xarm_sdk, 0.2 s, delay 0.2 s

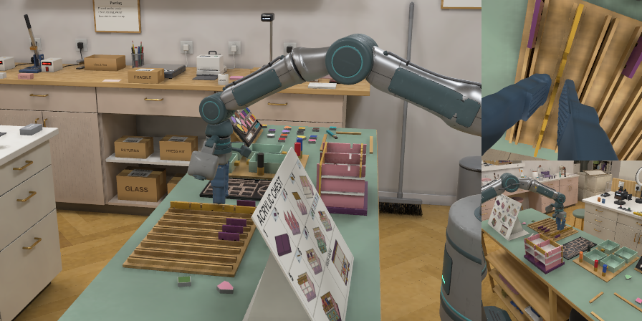R 755 -86 918, 0 0 -100, -12 99 0, 15. Base. Camera 203 1395 1522, 30 -91 -30, -95 -31 -1
arm.set_servo_cartesian([755.2, -85.9, 918.0, 179.8, -0.2, -173.3])
arm.set_gripper_position(142)
base.move(0.0, 0.0, 0.0)

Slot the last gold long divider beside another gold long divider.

arm.set_servo_cartesian([754.1, -88.1, 907.0, 179.7, -0.1, -173.4])
base.move(-0.1, 0.2, 0.0)
